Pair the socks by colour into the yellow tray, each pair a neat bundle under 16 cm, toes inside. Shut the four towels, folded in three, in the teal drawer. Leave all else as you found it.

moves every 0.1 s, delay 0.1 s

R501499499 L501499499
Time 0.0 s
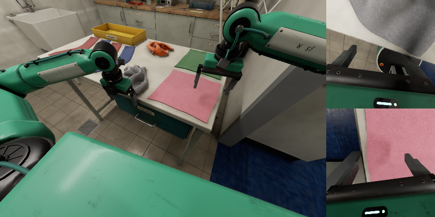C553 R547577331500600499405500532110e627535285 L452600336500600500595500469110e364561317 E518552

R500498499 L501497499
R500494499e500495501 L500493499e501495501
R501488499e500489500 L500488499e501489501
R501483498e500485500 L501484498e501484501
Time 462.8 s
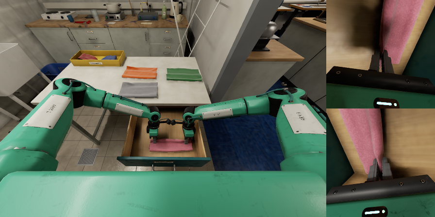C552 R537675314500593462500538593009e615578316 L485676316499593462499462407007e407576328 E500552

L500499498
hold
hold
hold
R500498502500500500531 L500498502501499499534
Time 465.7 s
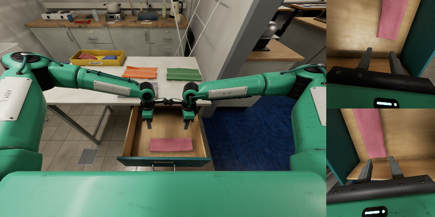C552 R529634327500598480501520598040e616553318 L478634329500598480499480402041e394547324 E500552

R482462517506500500500 L484463517506500500500
R479469522505500500500 L481469522505500500500
R476475526504500500500 L477475526504500501500
R473481531504500500500 L474481532503500500500
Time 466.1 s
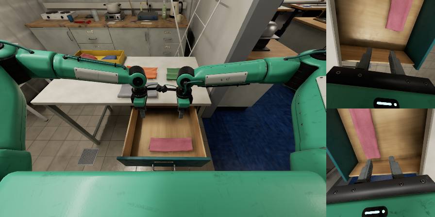C552 R520620337500599488502512599040e608546322 L470620339500599488500488401041e386539319 E500552

R472485534503500500500 L473485535503500500500e488493491
R471486536503500500500 L473486537503500500500
R472487537504499500500 L473486537503500500500
R472488537504500500500 L473488536503500500500
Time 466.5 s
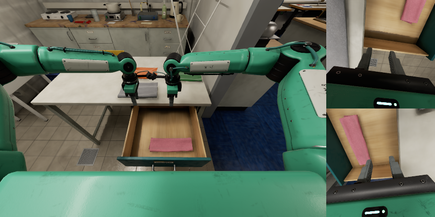C552 R508615354501600492501508600040e594544328 L458615356501600492499492400041e380537315 E500552

R472488537503500500500e463496510 L473488537504500501500
R473491538503500500500 L474491538503500501500
R475495539 L476495539502500500500e504502503
R476499539502500501500 L477499539e507505506
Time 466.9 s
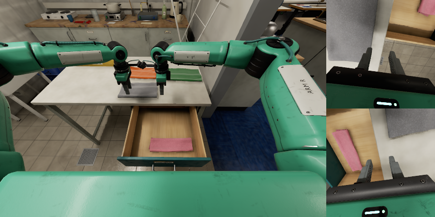C552 R496611371501600495501505600040e578543332 L446611373500600495499495400041e379538314 E500552

R477502540 L478501540e511506509
R478504541501500500500 L479503541
R479505539 L480504540
R483504533 L485504532
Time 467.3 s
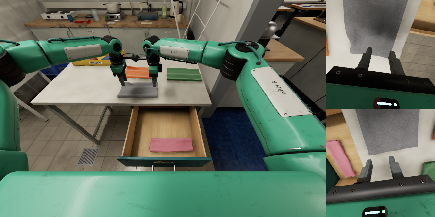C552 R485612389501600496501504600040e557548333 L435613392500600495499495400041e385541318 E500552

R489503523 L489502522
R495501511 L496500510
L500498502502500500500
L502498499
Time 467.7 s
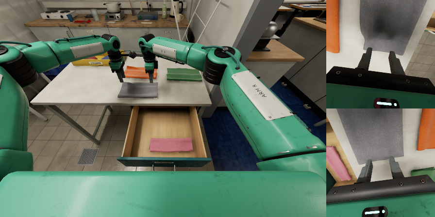C552 R482613396501600496501504600040e548550332 L432614398500600496499496400041e387543320 E500552

hold
hold
hold
R502499498 L502499499
R503499498
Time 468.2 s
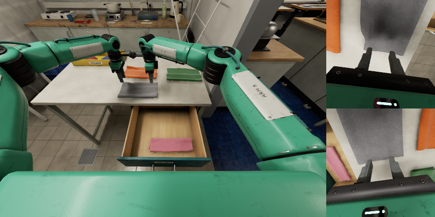C552 R482614396501600497501503600040e549550332 L432614398500600497499497400041e387543320 E500552

hold
hold
hold
R501503497500500500520 L502503498500500500517
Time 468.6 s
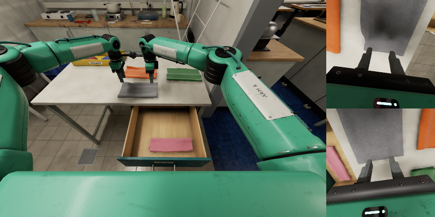C552 R482614396501600497501503600040e549550332 L433614398500600497499497400041e387543320 E500552

R501509496 L502508498
R502515496 L501514498e504506503
R502518495500499501500 L500518498e505506504
R501518495 L500518497500500501500e505510505
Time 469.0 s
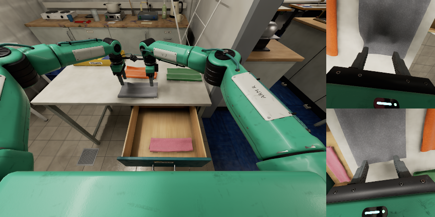C552 R482620394500600497501503600060e550553333 L433620397500600497499497400058e388545320 E500552

R501517496 L501517497e504512504
R501516497 L501516498500500500500e504510503
R501514498 L500514499
R501510499 L501510499
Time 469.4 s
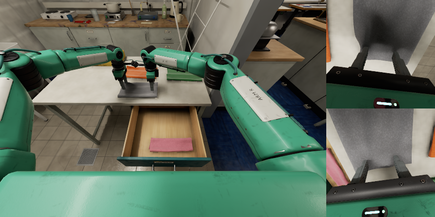C552 R482627394500600497500503600060e551557333 L432628397500600496499496400058e388549321 E500552

R501508499 L501507499
hold
L501500498
hold
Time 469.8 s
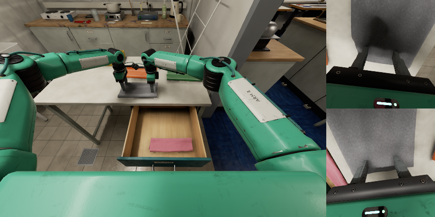C552 R482630394500600497500503600060e550559333 L433630397500600496499496400058e388550321 E500552

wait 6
L501499499
R502501499 L501501499
R502502499 L501502499
R501502498 L501503499
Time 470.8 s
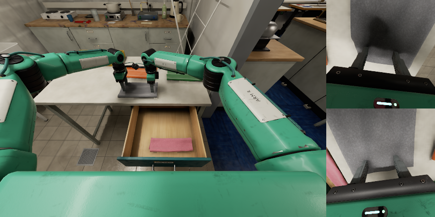C552 R483630394500600497500503600060e550559333 L433630397500600496499496400058e388550321 E500552

R501502498 L501503499
R501503498 L500503499
R501503499
R501503499 L501503499
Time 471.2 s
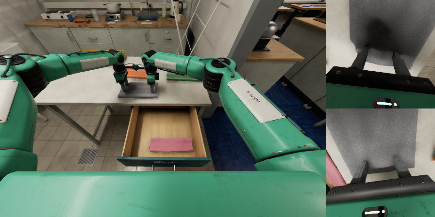C552 R482632394500600497500503600060e550560333 L432631397500600497499497400058e388551322 E500552

hold
R501502499
hold
R501502499
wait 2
R501502499500500500490 L500502498499500500490
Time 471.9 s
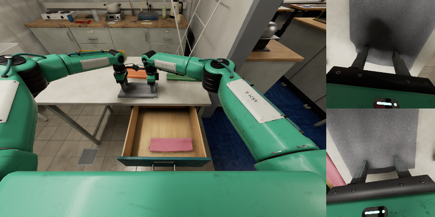C552 R482632394500600497500503600060e550560333 L432632398500600497499497400058e388551322 E500552

R501503499500500500490 L500503498499500500490
R501503499500500500490 L500503499500500500490
R501502499500500500490 L501502499500500500490
R501503499500500500490 L501503499500500500490
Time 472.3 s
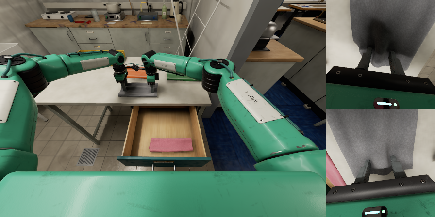C552 R482632394500600496500504600040e549560333 L432632397500600497499497400038e388551322 E500552

R501503499500500500490 L500503499500500500490
R501503499501500500490 L500502499499500500490
R501503499501500500490 L500503499499500500490
R502503500500500500490 L500503499500500500490
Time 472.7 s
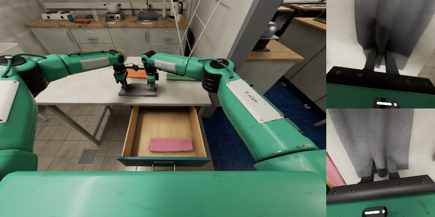C552 R482632394500600496500504600022e549560333 L432632397500600496499496400020e388551322 E500552

R502503500500500500490 L500503499500500500490
R501503499500500500490 L500503499500500500493
R501503499500500500491 L500503499500500500493
R501503499501500500491 L500503499500500501494
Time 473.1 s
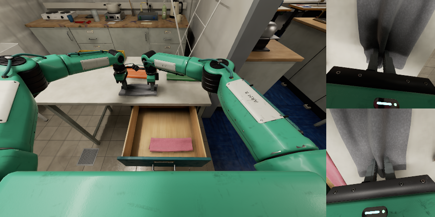C552 R482632394500600496500504600016e549560333 L432631397500600496499496400011e388551322 E500552

R502503499501500500492 L500504499500500501494
R502503499500500500492 L500503499500500500495
R501503500500500500492
hold
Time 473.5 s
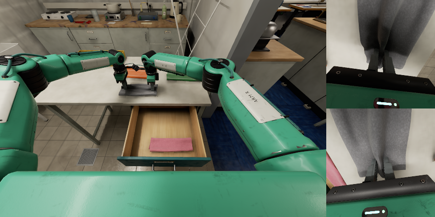C552 R482632394500600497500503600015e549560333 L433631398500600497499497400011e388551322 E500552

hold
R502503499
hold
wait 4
R502499499 L500500499
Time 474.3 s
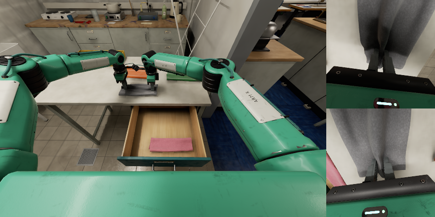C552 R482632394500600497500503600015e550560333 L433631398500600497499497400011e388551322 E500552

R502495499 L500496499
R502490499500500500494 L500491498
R502485498500500500495 L500486498
R502481497500501500495 L501483497
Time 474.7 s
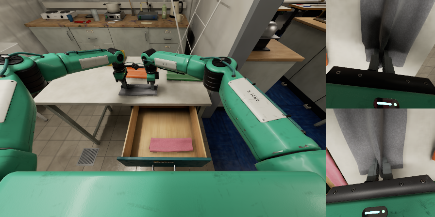C552 R482628394500600497500503600010e551557333 L433628397500600496499496400009e388550321 E500552

R503481496500501500495 L502482496
R505482494501500500500 L503481494501500501500
R506481493 L505480493502500501500
R507480491502500500500 L507480491503500500500e496488496
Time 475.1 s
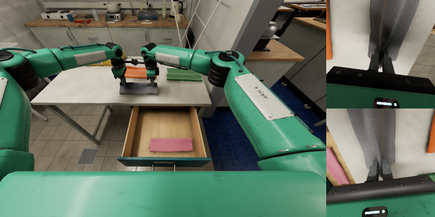C552 R484620392500600498500502600009e555552333 L434620395499600498499498400009e386546319 E500552

R508479490503500500500 L507480490503499500500
R508479490503500500500 L507479489503500500500
R509480490502500500500 L508480488503500500500
R510483488502500499500 L509482487502500500500
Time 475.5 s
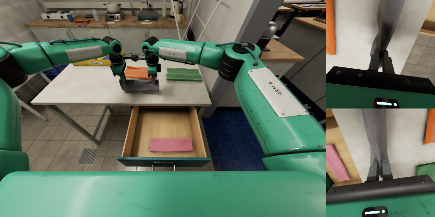C552 R487611388500600503500497600009e563546333 L437612391500600503500503400009e382540316 E500552

R512485486503501499500 L512485485502500500500
R516490482503501500500 L515490482503500501500
R519494480503500500500 L518494479504500501500e499491497
R521497477504500500500 L521497477504500500500
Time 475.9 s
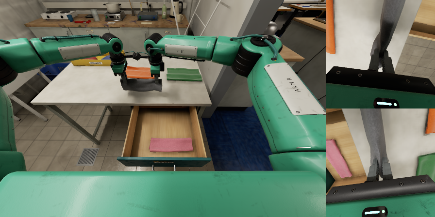C552 R493607381500600508501492600009e574541332 L443607383499600508500508400009e380536314 E500552

R523500475504500500500 L522500475504500500500
R524501475503500500500 L522502474504500500500
R524502475503500500500 L523502474504500500500
R524502474504500500500 L523502474504500500500
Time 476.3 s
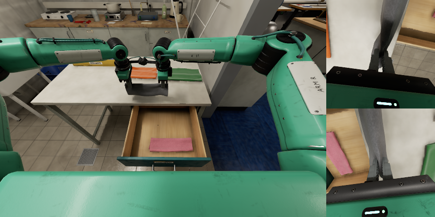C552 R502607370500599513501487599009e588538328 L453608373500599514500514401009e379535313 E500552

R524502474504500500500 L523502474503500500500
R523501475504500499500e525494490 L522502474503500501500e508494504
R523501475504500499500e522494490 L522502474504500501500
R524502475504500500500e524498489 L523502474504500500500
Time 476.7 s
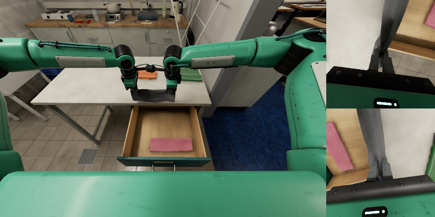C552 R512608359500598520500480598009e600536324 L463608361500598520500520402009e382532314 E500552

R524502476503500500500e526499488 L523503474504500500500
R523505478503500499500 L522505477504500500500
R521509480504501499500 L520509480504500500500
R519513484505501500500 L518514484505500501500
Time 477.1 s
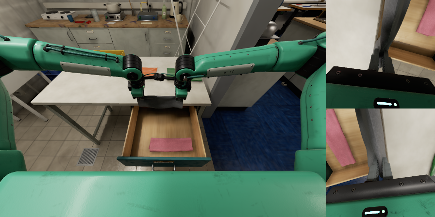C552 R522611349500597525501475597009e610536319 L473611352500597526500526403009e387531317 E500552

R518517488506500500500 L517517487505500501500
R518520491506500499500 L517520490505500500500
R517522493506500499500 L516524492506500500500
R515523494506500500500 L514525494506500500500
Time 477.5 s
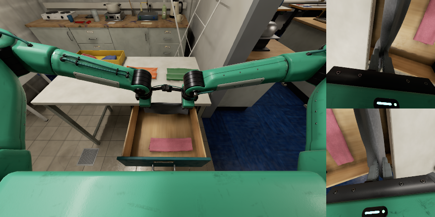C552 R529620345500594533501467594009e617541315 L480620347500594534500534406009e394535323 E500552

R514523494506500500500 L513524495506500500500
R511523496506500500500e505512498 L510523496506500501500
R508523498505500499500e503513500 L507523497505500501500
R505523500503500499500e500516502 L503524500503500500500e510515506
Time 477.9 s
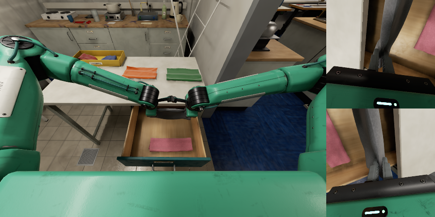C552 R534630343500591541500459591009e621547314 L485630346500591541500541409009e401542327 E500552

R502523502503501500500e498517503 L501524502502500500500
R501522504503500500500e495514504 L499523503503500500500
R500522504503500500500e495515504 L499524503503500500500
R500522504503500500500 L499524503502500501500
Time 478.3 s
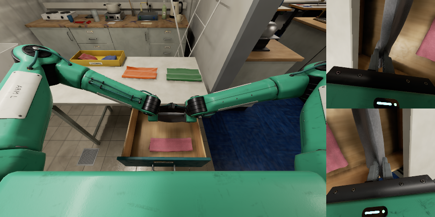C552 R535641345500590544501456590009e620554315 L486641347500590544500544410009e404549329 E500552

R500522503503500499500 L499523503502500501500
R500517503 L499518503502500500500
R500512502 L498513502502500500500
R500506500501500500500 L498506500
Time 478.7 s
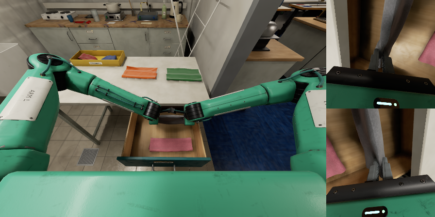C552 R535649346500589546501454589009e618559316 L486649348500589546500546411009e406555330 E500552

hold
hold
hold
hold
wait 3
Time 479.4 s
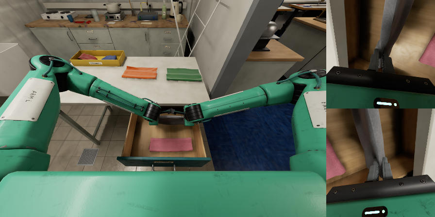C552 R535649346500589546501454589009e618560316 L486649348500588547500547412009e406555330 E500552

R500501502 L499503502
R500503504 L499505504
R500506506 L498507505
R500508507 L498509506
R499509507502500499500 L499510506
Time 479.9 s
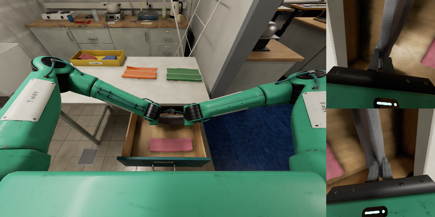C552 R535652348500589546501454589009e618562316 L486652350500588547500547412009e406558330 E500552

R500509508 L499510507
R500509506 L499511506
R499510504 L499511504
R499510502 L499511501e504506501
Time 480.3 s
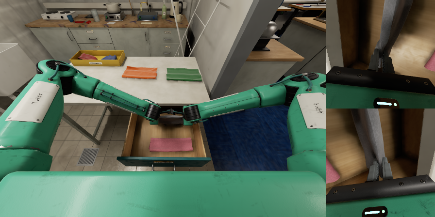C552 R535656350501588547500453588009e616565317 L486657353500588547500547412009e407561330 E500552

R500510499 L499511498e505507501
R500510497e497506501 L499511495e503509501
R500510494e497506501 L499510494e504508501
R500509492e498507500 L499509493e503507501
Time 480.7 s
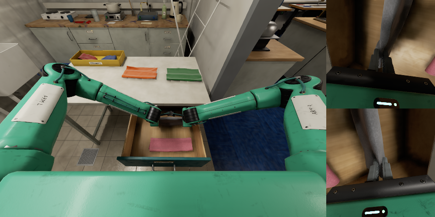C552 R535661350501588547500453588009e615568318 L486662352500588547500547412009e408564330 E500552

R500509491e499508500 L499509491e503508500
R500508492e499508500 L499508491e502509499
R500508491e499509499 L499509491
R500508491e497508500 L499508491
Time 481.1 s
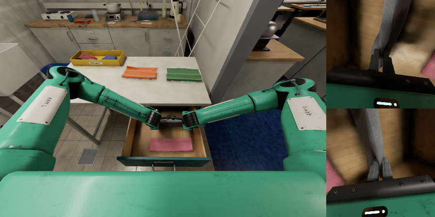C552 R535666346501588547500453588009e615571317 L486666348500588547500547412009e409567330 E500552

R500508491 L499508490
R500508490 L499508489
R500508490 L500507490
R500507490 L499507490
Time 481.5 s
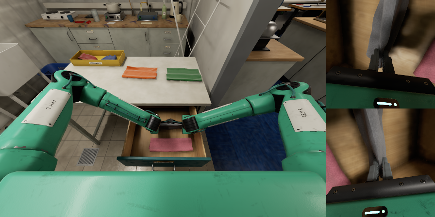C552 R535670342501588547500453588009e614574317 L486670344500588547500547412009e410571330 E500552

R500506490 L499507489
R500505491 L499505491
R500504494 L499504494
R500502497
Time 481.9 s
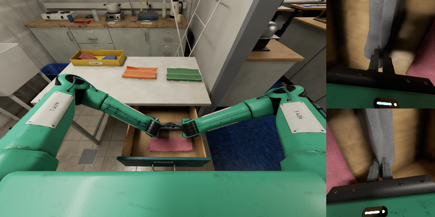C552 R535673339501588547500453588009e614577316 L486673341500588547500547412009e410574329 E500552

hold
hold
hold
R500499498 L500500498
R500500498
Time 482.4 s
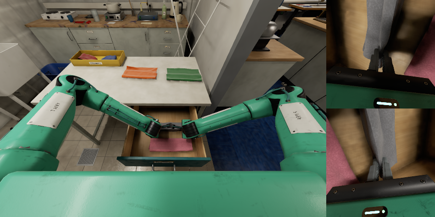C552 R535673338501588547500453588009e614578316 L486674340500588547500547412009e410574329 E500552

R500502497 L499501497
R500502497 L499502497
R500502497 L500502497
R500503497500501501500 L500502497
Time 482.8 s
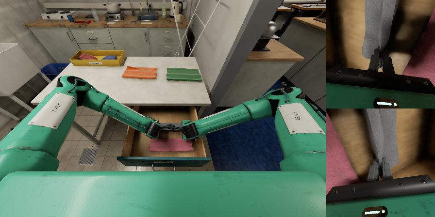C552 R535674337501588547500453588009e614579316 L486675339500588547500547412009e411575329 E500552

R500503497 L500502497
R500502497501500500500 L500502497
R500498500 L499498500
hold
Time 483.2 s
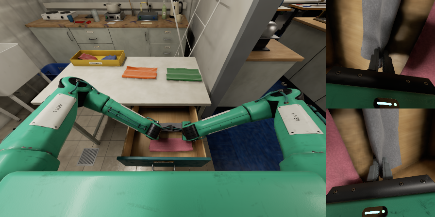C552 R535675337500588548501452588009e614579316 L486675339500588547500547412009e411576329 E500552

hold
R500500499500500500500
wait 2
R501497497500500499529 L500498497501500500529
R501496494 L500497494
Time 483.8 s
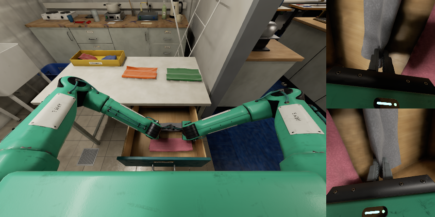C552 R535675337500588547501453588011e615579316 L486675339500588547500547412009e410576329 E500552

R500496493 L500497493
R500497493 L500497493
R499497492 L500497492
R499497492 L500497492
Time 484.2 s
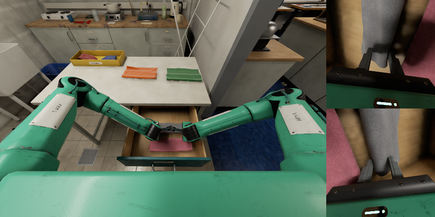C552 R535674334501588547500453588038e615579315 L486674336500588547500547412038e410576329 E500552

hold
hold
hold
R500499499
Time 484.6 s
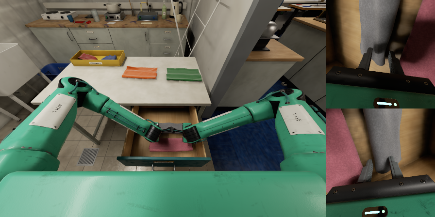C552 R535673332501588547501453588038e615580315 L486673335500588547500547412038e410576329 E500552

hold
R499499499 L499499499
L498499499
hold
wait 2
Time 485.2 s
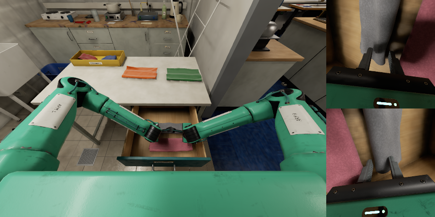C552 R535673332501588547501453588038e615580315 L485673335500588547500547412038e410576329 E500552

R499497498 L500496498
R499493497 L501492497
R500486496 L501487496500501500500
R500481495500500501500 L500481495499501500500
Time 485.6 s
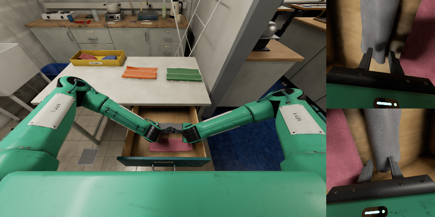C552 R535670331501588547500453588038e616578315 L486670334500588547499547412038e410574329 E500552

R500476495498500501500e506482500 L500475495497500500500e496482502
R500471495496500500500 L500471495496500500500e496476502
R500467496495500500500 L500468496496500500500
R500466497495500500500 L499466497495500500500
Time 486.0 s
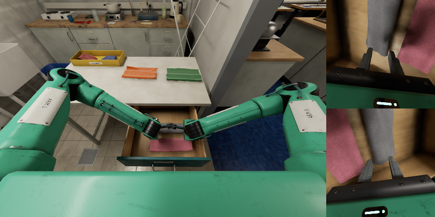C552 R535658330500591542501458591038e619569315 L486658332500590543499543410038e407565330 E500552

R499463500495500500500 L498463500494500500500
R497461503494500499500e502470501 L497461503494500500500
R496459507492500499500e501466501 L495459508493500500500e493484497
R495457511491500500500e501466499 L494457512491501501500e485465492
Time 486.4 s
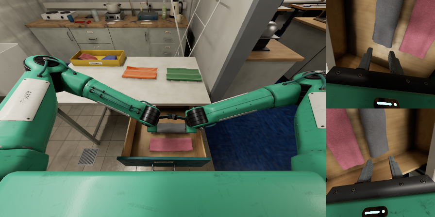C552 R534641331500594533501467594038e620556315 L485641334500594534499534406038e401554328 E500552

R494456515491501500500e499467498 L492456516491501500500e486458491
R494457516491501500500 L492456517491501500500e485469489
R493460518492501500500 L491461520491501500500e484478489
R491466522492501500500 L489467525492501500500
